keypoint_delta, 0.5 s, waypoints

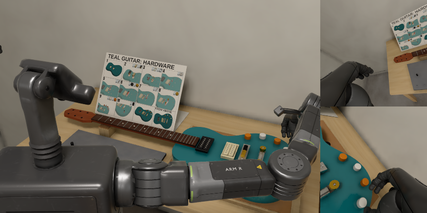R 448 702 942, 0 100 0, 4 0 100, 36, tips 15 21 124, 24 72 125, 6 72 125, -10 40 66, -21 39 59. L -527 356 920, 1 100 1, -1 1 -100, 96, tips 15 12 123, 21 -106 124, 4 -106 125, -13 -107 122, -28 -104 102. Base. Camera 817, -1 51 86, 100 2 0

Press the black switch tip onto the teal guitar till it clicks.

R500494500500500492501501509t500487502i498516502m499485488r500500500l500500500 L500500500 B500500500
